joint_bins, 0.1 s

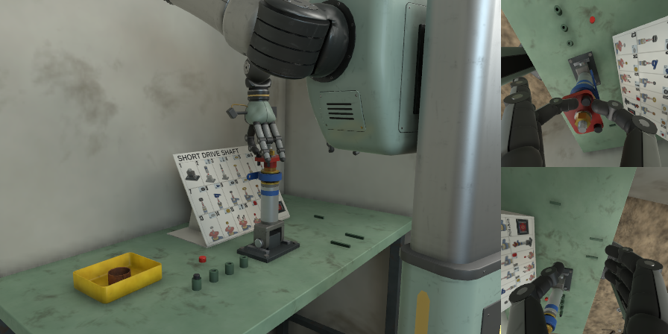R joints 132 53 -133 120 -72 17 -61, 457 -309 279, 0 0 -100, -85 -53 0, 63, tips 0 -41 144, 23 40 146, 0 40 146, -23 39 147. L joints 118 14 -112 110 -67 22 -2, 454 25 282, -2 -1 -100, 99 -10 -2, 17, tips 0 19 129, 23 -89 140, 0 -16 131, -23 -85 142. Torso joints 749. Base. Camera -437 635 423, 83 -54 -16, -55 -84 0

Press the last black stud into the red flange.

128 128 128 128 128 128 128 129 128 128 128 128 128 128 128 128 128 128 128 128 128 128 128 128 128 128 128 38 128 128 128 128 129 128 128 128 128 128 126 127 128 128 128 128
